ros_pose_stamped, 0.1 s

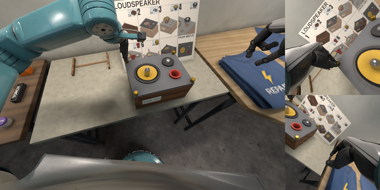R 484 -321 216, 0 -1 -100, 94 34 0, 10, tips 15 29 124, 15 65 125, 6 44 75. L 543 104 143, 1 -1 -100, -100 -9 -1, 0, tips 15 -41 125, 17 -51 125, 7 -44 72. Base. Camera 197 5 427, 51 4 -86, 8 -100 0
right_pose: {position: {x: 0.4836, y: -0.3210, z: 0.2165}, orientation: {x: 0.574, y: 0.819, z: -0.002, w: 0.002}}
right_gripper: {position: 0.0099}
right_thumb: {thumb_x: 0.0152, thumb_y: 0.0293, thumb_z: 0.1244}
right_index: {index_x: 0.0150, index_y: 0.0647, index_z: 0.1255}
right_middle: {middle_x: 0.0064, middle_y: 0.0438, middle_z: 0.0745}
left_pose: {position: {x: 0.5435, y: 0.1041, z: 0.1425}, orientation: {x: 0.738, y: -0.675, z: 0.005, w: 0.001}}
left_gripper: {position: 0.0000}
left_thumb: {thumb_x: 0.0150, thumb_y: -0.0406, thumb_z: 0.1253}
left_index: {index_x: 0.0167, index_y: -0.0512, index_z: 0.1254}
left_middle: {middle_x: 0.0066, middle_y: -0.0438, middle_z: 0.0720}
base: {forward: 0.0000, left: 0.0000, turn_left: 0.000}

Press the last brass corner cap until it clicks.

right_pose: {position: {x: 0.4843, y: -0.3209, z: 0.2162}, orientation: {x: 0.574, y: 0.819, z: -0.003, w: 0.002}}
right_gripper: {position: 0.0093}
right_thumb: {thumb_x: 0.0152, thumb_y: 0.0296, thumb_z: 0.1242}
right_index: {index_x: 0.0154, index_y: 0.0648, index_z: 0.1251}
right_middle: {middle_x: 0.0063, middle_y: 0.0439, middle_z: 0.0747}
left_pose: {position: {x: 0.5422, y: 0.1051, z: 0.1315}, orientation: {x: 0.738, y: -0.675, z: -0.002, w: 0.003}}
left_thumb: {thumb_x: 0.0151, thumb_y: -0.0429, thumb_z: 0.1242}
left_index: {index_x: 0.0167, index_y: -0.0506, index_z: 0.1256}
left_middle: {middle_x: 0.0066, middle_y: -0.0437, middle_z: 0.0714}
